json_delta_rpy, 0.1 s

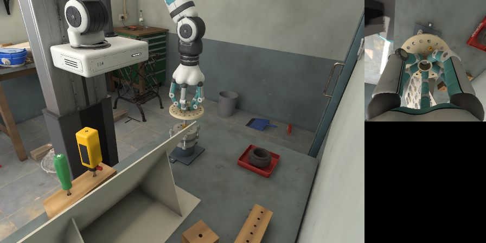R 469 59 1053, 0 1 -100, 80 -60 -1, 26, tips 0 -22 145, 20 -6 144, 12 17 144, -12 16 144, -20 -7 145. Base. Camera 852 -571 1408, -46 73 -50, 83 55 4

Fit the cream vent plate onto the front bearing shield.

{"arm": {"position": {"x": 0.4, "y": 0.6, "z": -17.1}, "grip": 0.07}}
